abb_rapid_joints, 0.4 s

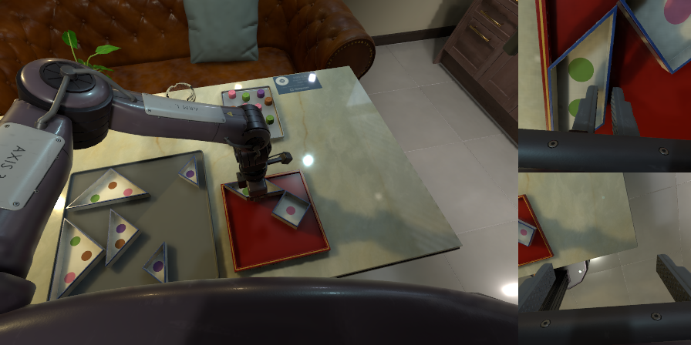R joints -15 146 10 83 -83 54 100, 457 -438 484, 1 0 -100, 0 -100 0, 110. L joints 85 6 -120 80 -57 3 -94, 447 -2 32, -4 -4 -100, -98 -19 5, 14. Torso joints 751. Base. Camera 124 -4 696, 51 -1 -86, -2 -100 0
T_ROB_R: MoveAbsJ [-14.7,146.2,10.5,83.5,-83.2,54.4,100.4], vmax, fine, tool0;
T_ROB_R: g_MoveTo 110.0;
T_ROB_L: MoveAbsJ [84.7,6.3,-120.0,79.6,-57.2,2.8,-94.5], vmax, fine, tool0;
T_ROB_L: g_MoveTo 14.4;
Set_torso [751.1];
Set_base [0.0,0.0,0.0];

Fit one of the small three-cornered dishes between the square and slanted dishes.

T_ROB_R: MoveAbsJ [-14.6,146.2,10.6,83.6,-83.3,54.3,100.5], vmax, fine, tool0;
T_ROB_L: MoveAbsJ [89.6,10.2,-117.8,89.6,-62.3,-0.2,-87.7], vmax, fine, tool0;
